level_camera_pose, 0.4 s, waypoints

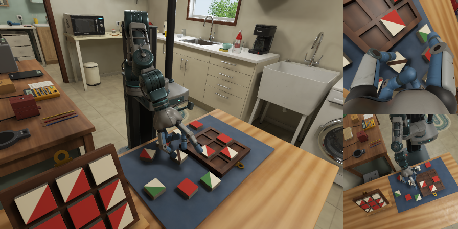R 52 443 506, 41 84 -35, -64 -1 -77, 38, tips 0 -29 157, 94 0 157, 0 28 158, 23 0 99. Base. Camera 494, 3 51 86, 100 -6 0
R513611376541584465436499423038t500500500i500500500m500500500r500500500 B500500500

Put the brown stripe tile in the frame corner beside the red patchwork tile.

R513613376542584466438500422038
